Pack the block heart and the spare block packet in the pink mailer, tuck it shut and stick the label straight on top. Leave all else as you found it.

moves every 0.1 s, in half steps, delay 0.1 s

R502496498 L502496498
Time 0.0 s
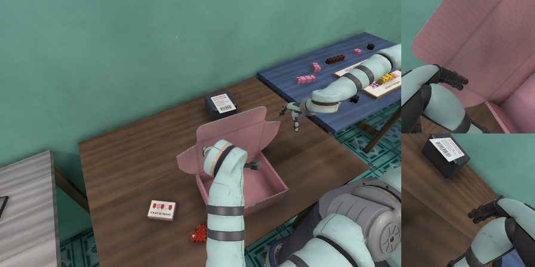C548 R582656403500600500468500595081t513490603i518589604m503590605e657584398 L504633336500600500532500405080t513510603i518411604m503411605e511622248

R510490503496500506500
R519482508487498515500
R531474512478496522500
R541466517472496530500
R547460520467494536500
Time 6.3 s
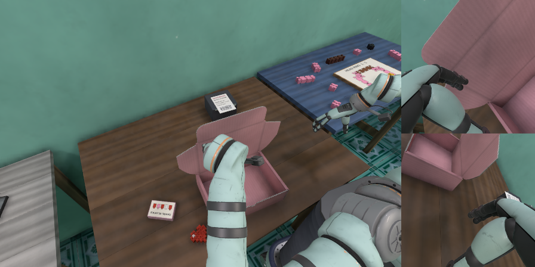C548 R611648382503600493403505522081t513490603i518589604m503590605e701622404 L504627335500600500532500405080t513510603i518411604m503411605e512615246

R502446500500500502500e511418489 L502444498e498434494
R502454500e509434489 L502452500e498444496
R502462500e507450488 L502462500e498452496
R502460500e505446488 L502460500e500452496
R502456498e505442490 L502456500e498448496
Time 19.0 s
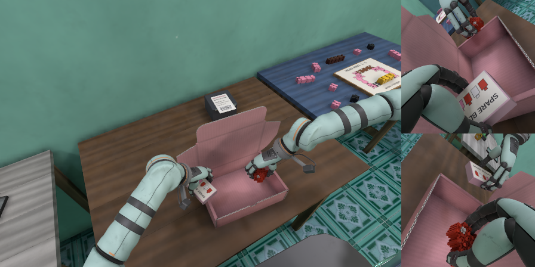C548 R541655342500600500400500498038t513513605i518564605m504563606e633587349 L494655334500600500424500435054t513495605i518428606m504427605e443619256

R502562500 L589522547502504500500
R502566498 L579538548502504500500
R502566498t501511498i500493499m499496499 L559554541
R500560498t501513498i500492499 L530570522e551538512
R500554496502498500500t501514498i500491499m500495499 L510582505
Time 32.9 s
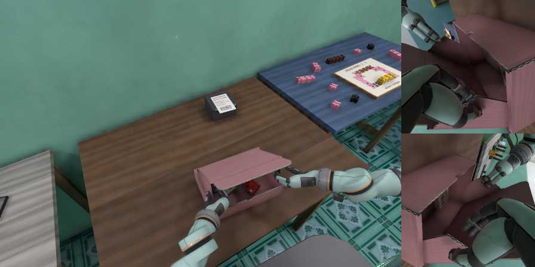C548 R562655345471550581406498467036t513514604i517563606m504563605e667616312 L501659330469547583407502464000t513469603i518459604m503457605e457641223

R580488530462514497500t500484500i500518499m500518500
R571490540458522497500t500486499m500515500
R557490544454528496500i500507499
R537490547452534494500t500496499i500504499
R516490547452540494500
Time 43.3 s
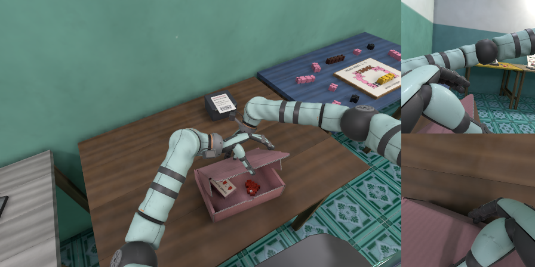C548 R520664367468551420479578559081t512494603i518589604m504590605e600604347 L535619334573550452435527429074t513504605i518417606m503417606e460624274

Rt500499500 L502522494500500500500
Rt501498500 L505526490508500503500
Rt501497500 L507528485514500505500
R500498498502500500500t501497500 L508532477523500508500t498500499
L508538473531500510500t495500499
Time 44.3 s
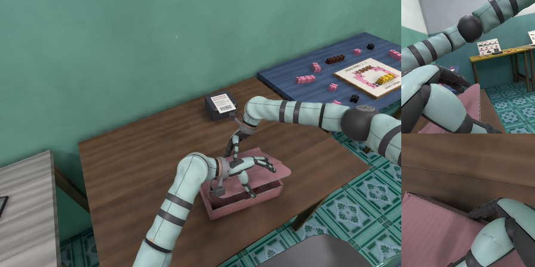C548 R520663367468553421479577560081t513490603i518590604m505596603e600604347 L537638327565572474431541441077t521506604i518417606m503417606e463635262

R503502490i500498501m497489504 L498546506537502511500t482497500
R501502488500500500500m497486504 L497544512537504513500t479497500
R501502488500500500500i499496502m496485504 L497538514537504513500t480497500
R503500492500498500500i500499500m497486502 L495530516535500511500
R503498492m498488502 L493522517535496511500e527520482
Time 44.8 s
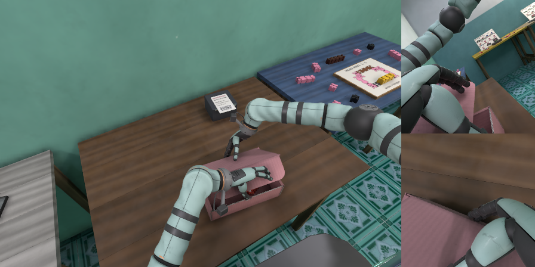C548 R520664367467555423478575563081t513489603i518589604m504592605e602604348 L536650329555584500425549455075t509505604i518417606m503417606e467642255

L495518514529488512500t496497500e528522474
R501498492500500500500i500501500 L496514506523480510500t499498500m500501499
Rt499502501m500492501 L498508498517472507500t507498501i500501500m499501500
R502498494502500500500t499503501 L499506492514466505500t509494502i500504501m498504500
R502498494504500502500 L503506490514466503500t508502501i500499500m498503501
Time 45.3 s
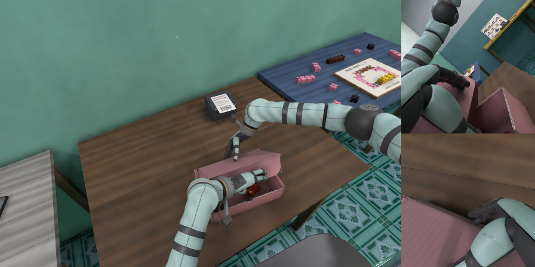C548 R520664366467555423477574563081t514488603i518590604m502588606e603604348 L535655333546585525426552459074t503502604i518417606m506414605e475648246

R502500494506500502500t498503500m500494500 L507510490512464503500m498504501
R503500492508500503500t497503500m501495500 L511514491512464501500i500498499m497504500
R503500490510500503500m501496500 L511516489512466501500t501502499e554516444
R505504490518500505500t496504501m501497500 L509524487510474501500m497504500e528506454
R505508488523500508500t496505501m500497500 L507534485506484500500m497503500e511502463
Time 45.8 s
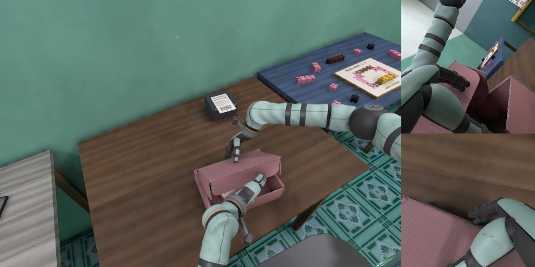C548 R521664366466559427476570567081t515489603i518589604m503587606e606604348 L536659331530581550442557442074t512504605i518417605m505417605e489655229

R505508486525500508500t495506501m500498500 L507538486504490500500m496501500e506500472
R505508486525500508500t495507501m499499500 L505538488504494500500e508500477
R505508488525500510500t495507501m499500500 L503534488e503500484
R505510488525500510500t495507501m499501500 L503528488m497498500e497500490
R505514488523500508500 L505518486494502500500e490498495
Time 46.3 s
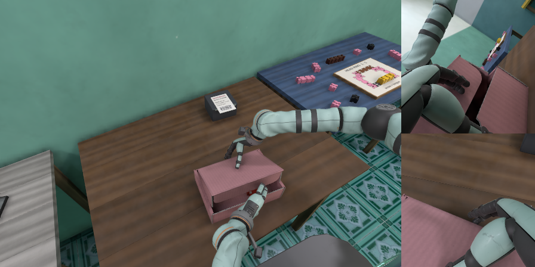C548 R522666364460570441471551581081t515491603i518589604m504586605e614604348 L538669327525579557447560440073t512505604i518417605m503420605e491655221

R503516490523500508500t494505500m500501500 L506506480490508497500m498496500e484496499
R501520492520500506500t493504500m500501500 L506490476486514497500m498495500
R503524492514500503500m500501500e505516492 L508474475482518497500m499494500
R500522496t494502499m500501500e500512494 L508462479480520494500m501497500
R500520498e498512496 L505458482481520492500m502500500
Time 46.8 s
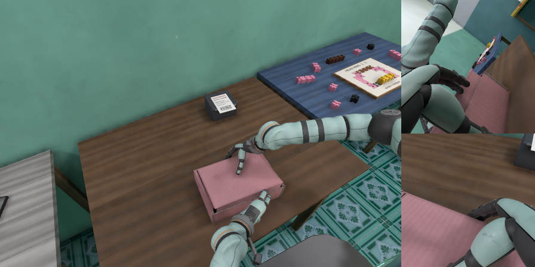C548 R522670363456577454469535588081t513492603i518589604m503589605e618607346 L540669322531583546443555439075t513504604i518417605m501417605e486654221

R502518498502498502500 L503458490482518495500
R502514500t496503500 L502462496486516495500m501501500
R502508500t496503500 L500476498492510495500
L500490498
hold
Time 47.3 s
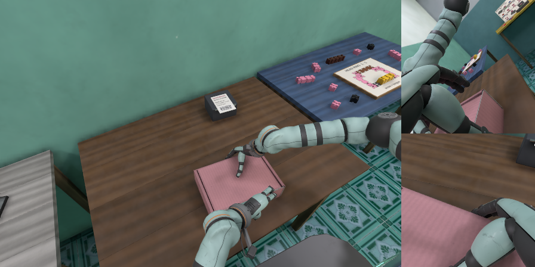C548 R522674363455577454468534588081t513491602i518589604m503590605e618609345 L541660319541586529437550441075t513504604i518417605m503417605e477652230

hold
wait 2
L500500500
hold
L500498500
hold
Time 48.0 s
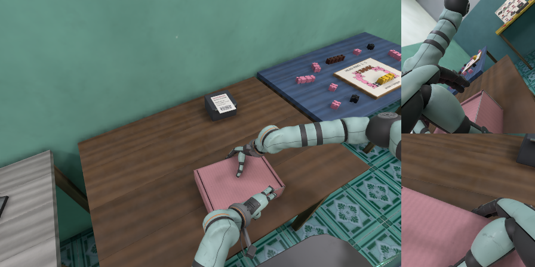C548 R522674363456577454468535588081t513491602i518589604m503590605e618609346 L541660319542586529437550441075t513504604i518417605m503417605e477652230

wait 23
R500478504t497510504i500497501m500497500 L490490505498502504500t500496500i500503500m500503500
R499452510t499510503i500492501m500492500 L477484512497504508500t500491500i500509500m500508500
R504432520508500501500t502508501i500494501m500499500 L467478517495506510500t500487500i500512500m500512500
R516428527512496503500t503514500i500496501m500499500 L462474519495506512500t500487500i500512500m500512500
R532446531518494503500t501499499i500497500m500496500 L458472521495506514500t500487500i500512500m500512500
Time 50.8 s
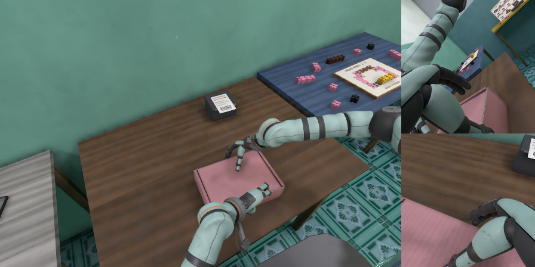C548 R522665366456578456468532589072t511499605i518582606m503585605e619604347 L536658322538589525433545442059t513496604i518425605m503424605e471649236

R542464533524494506500i500496500m500495500 L456468523493508514500t500489500i500512500m500512500
R544474533526494506500t500493498m500495500 L454466525493508514500t500497500i500502500m500501500e456458551
R540478531526494506500t500501500m500498500 L452466526493508515500t501490498i500506499m500502499e458456549
R534478529527494508500t501513501i500493501m500495500 L450468526493508515500t500498500i500502500m500504500e458452549
R530476528527496508500t500502500i500499500m500499500 L448468526493508515500t500497500i500504500m500503500e460448547
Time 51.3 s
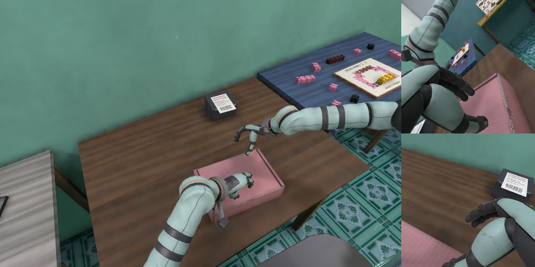C548 R532656375454584471462511592067t513500605i518578606m504580605e631599347 L523650328527595517423532444034t513483604i518438605m503435605e459639249

R528476526527498510500t500507500i500495500m500497500 L448466526493508515500t500491498i500508498m500506499e464446545
R526476526529498510500t500493499i500504499m500501500 L450466524493508515500t500501500i500501500m500501500e471446542
R522474526529500510500t500494499 L450468524493510515500t500502501i500498501e475448540
R520474528529502510500m500501500 L450468526493510515500i500496501
R516476527529504510500 L454470525493508514500
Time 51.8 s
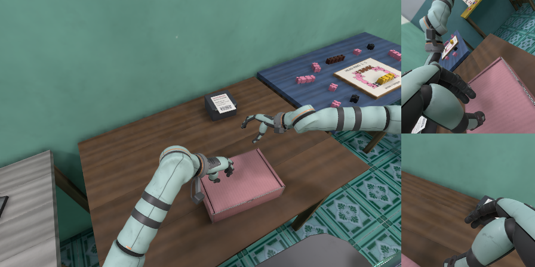C548 R539649385447584493460482590062t513503605i518577606m504578605e641602342 L508642335514599508415517449025t513479604i518442605m503440605e449624261

R514476527529504510500 L458470521493506514500t500501500
R516474529529506510500 L462474519495506512500
R518474531527508510500 L467478516495506510500
R517474533527510510500 L473482510495504508500
R515474535527512508500 L481484509498502506500
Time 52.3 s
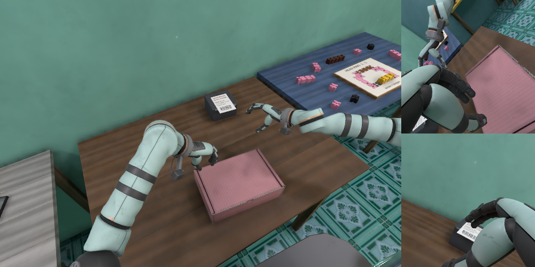C548 R544643394440578517467455583066t513500604i518579605m504579605e645611336 L497635342503600502411504455028t513481605i518441605m503440605e446612269

R517476537525514508500 L490490503500502504500
R519478540523514508500 L496496500
R519478542524516506500
R519478542524518506500e471540482
R519480544524518506500
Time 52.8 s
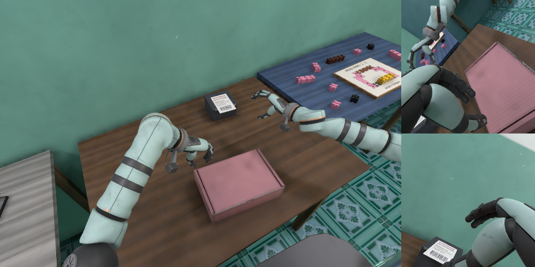C548 R549636406438566542480435573066t513500604i518579605m504579605e642623330 L494633343500600500410500456028t513481604i518441605m503440605e445609270

R519480546524518506500
R519484546522518504500
R519484546522520504500
R517484545522520506500
R517486541520520504500
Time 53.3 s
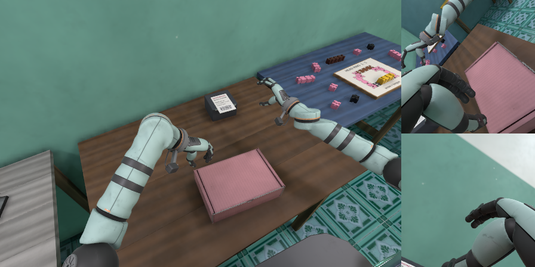C548 R554632420445552565495420560066t513500604i518579605m504579605e630634325 L494633343500600500410500456028t513481604i518441605m503440605e445609270

R512488531516516503500
R508492521510512503500
R505496508
R502496500
hold
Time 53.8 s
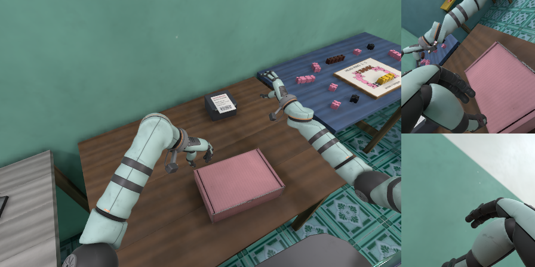C548 R557630429452543576504414551066t513500604i518579605m504579605e613640320 L494633343500600500410500456028t513481604i518441605m503440605e445609270

hold
hold
hold
R500494498
R500494496
R500494496
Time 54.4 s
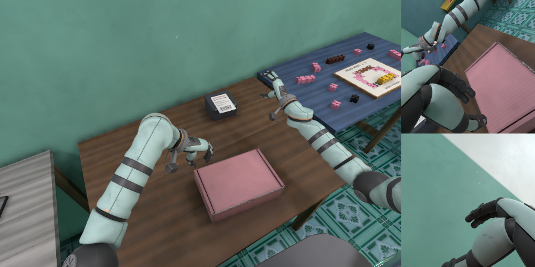C548 R557630429452543577504414551066t513500604i518579605m504579605e613640320 L494633343500600500410500456028t513481604i518441605m503440605e445609270

hold
hold
hold
B499498505
B498492518
B496485536
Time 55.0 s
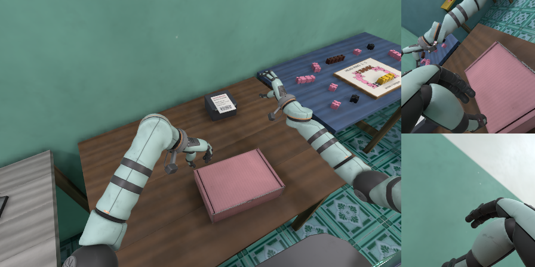C548 R555630429451543576503414551066t513500604i518579605m504579605e613640321 L493633342501600500411501455028t513481604i518441605m503440605e446609270

B494479550
B493476557
B494477556
B495481546
B496487531
